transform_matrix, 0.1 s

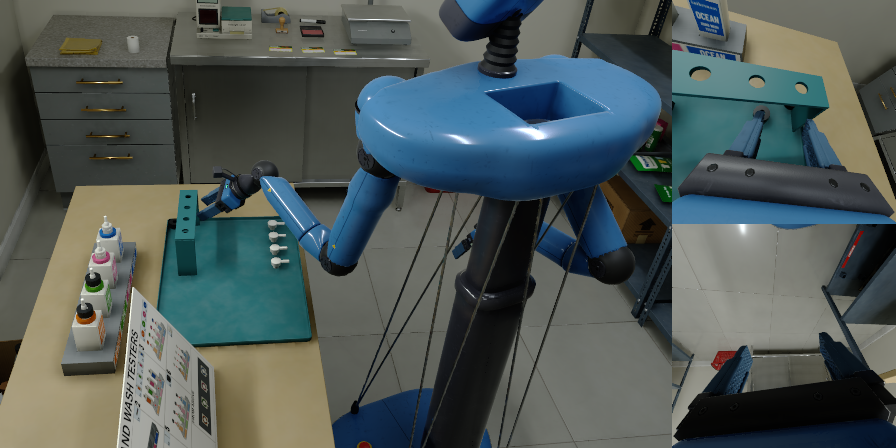R 211 -215 18, 52 0 -85, 0 100 0, 94. L 564 482 101, 44 64 -63, 88 -46 14, 54. Base. Camera -945 868 1160, 72 -39 -58, -43 -90 7
right matrix: -0.854 0.001 0.521 0.211 0.000 1.000 -0.003 -0.215 -0.521 -0.002 -0.854 0.018; gripper: 0.094
left matrix: 0.200 0.877 0.436 0.564 0.611 -0.459 0.644 0.482 0.766 0.138 -0.628 0.101; gripper: 0.054
base: 0.000 0.000 0.000

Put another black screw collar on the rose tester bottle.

right matrix: -0.853 0.001 0.521 0.211 0.000 1.000 -0.003 -0.215 -0.521 -0.002 -0.853 0.018
left matrix: 0.196 0.937 0.288 0.555 0.614 -0.346 0.709 0.511 0.764 0.038 -0.644 0.082
